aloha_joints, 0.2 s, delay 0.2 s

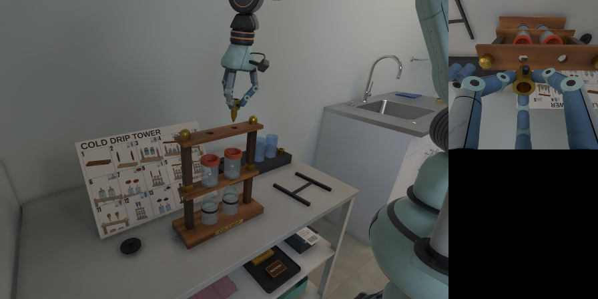R joints -37 17 88 -7 66 -21, 430 296 404, 11 0 -99, 48 87 5, 26, tips 0 -20 146, 19 11 146, -18 10 146. Torso joints 308. Base. Camera -106 705 568, 74 -52 -42, -57 -82 3
[-0.647, 0.298, 1.533, -0.129, 1.153, -0.374, 0.18, 0.000, -0.020, 0.146, 0.019, 0.011, 0.146, -0.018, 0.010, 0.146, 0.308, 0.000, 0.000, 0.000]

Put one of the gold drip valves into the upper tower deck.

[-0.635, 0.316, 1.538, -0.108, 1.145, -0.494, 0.08, 0.000, -0.008, 0.141, 0.004, 0.001, 0.138, -0.002, 0.001, 0.138, 0.308, 0.000, 0.000, 0.000]
